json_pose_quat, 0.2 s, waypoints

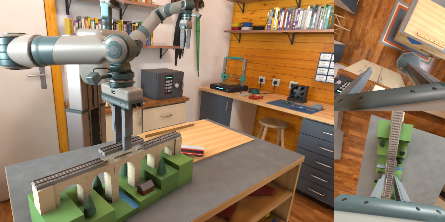R 517 -628 187, 0 1 -100, -90 43 0, 31. L 388 400 435, 0 0 -100, 0 -100 0, 128. Base. Camera 835 -1153 470, -32 90 -29, 94 35 4
{"right": {"position": [0.517, -0.628, 0.187], "rotation": [0.004, -0.536, 0.844, 0.004], "gripper": 0.031}, "left": {"position": [0.388, 0.400, 0.435], "rotation": [0.001, 1.000, 0.000, 0.000], "gripper": 0.128}, "base": [0.000, 0.000, 0.000]}

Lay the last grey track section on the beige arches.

{"right": {"position": [0.516, -0.629, 0.182], "rotation": [0.004, -0.535, 0.845, 0.002], "gripper": 0.000}, "left": {"position": [0.388, 0.401, 0.435]}}
